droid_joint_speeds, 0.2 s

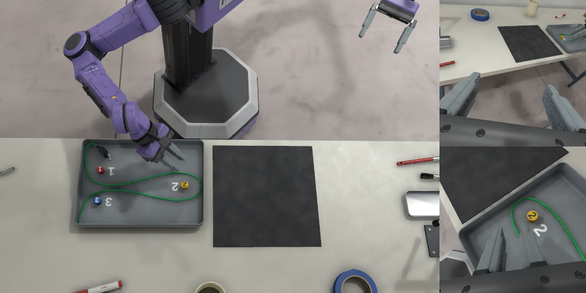R joints 133 133 67 122 62 92 -54, 376 -511 68, 61 21 -77, 32 -95 0, 24. L joints 143 43 37 101 16 -45 118, 556 93 227, 25 -83 -50, -95 -30 3, 94. Torso joints 673. Camera 716 -772 1242, -23 30 -93, 71 70 5

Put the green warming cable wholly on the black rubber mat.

[0.12, -0.08, -0.39, -0.08, -0.08, -0.31, 0.17, 0.74, 0.01, 0.00, 0.00, 0.01, 0.00, 0.00, 0.00, 0.00, 0.000]
